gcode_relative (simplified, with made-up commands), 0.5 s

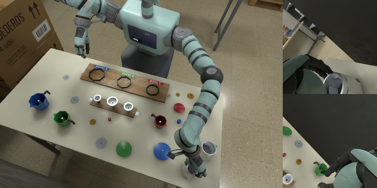R 500 -93 299, 0 -1 -100, 99 17 0, 7, tips 13 25 104, 14 53 105, 5 36 62. L 656 520 54, 0 1 -100, -31 -95 -1, 44, tips 13 -11 104, 18 -67 105, 3 -68 105. Base. Camera 882 354 821, -50 -22 -83, -46 89 4

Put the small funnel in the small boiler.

T1 G91 G1 X32.5 Y26.1 Z-104.5 A0.0 B0.0 C7.7 S0.0
T1 M100 (thumb) 1.7 23.6 -7.9
T1 M100 (index) 3.4 -22.0 -8.1
T1 M100 (middle) -0.4 0.2 -2.4
T2 G91 G1 X-51.4 Y-54.0 Z42.8 A0.0 B-0.1 C5.7 S28.0
T2 M100 (thumb) 1.1 -4.0 -2.3
T2 M100 (index) 0.3 7.0 -3.4
T2 M100 (middle) 0.8 6.1 -1.7
